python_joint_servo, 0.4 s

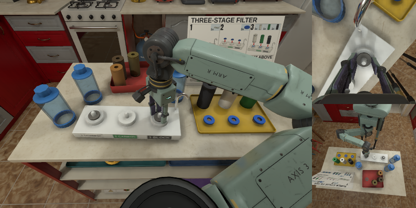R joints 56 103 -68 132 -66 97 -54, 542 73 70, 0 0 -100, -72 -69 0, 39. Torso joints 605. Base. Head 13 48. Camera 233 17 473, 65 15 -74, 22 -98 0
arm.servo_j([0.980, 1.796, -1.184, 2.303, -1.147, 1.696, -0.942])
arm.gripper.move(0.039)
torso.move(0.605)
base.move(0.000, 0.000, 0.000)
head.move(0.221, 0.838)

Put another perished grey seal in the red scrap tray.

arm.servo_j([0.978, 1.810, -1.154, 2.286, -1.118, 1.713, -0.946])
arm.gripper.move(0.034)
head.move(0.218, 0.836)
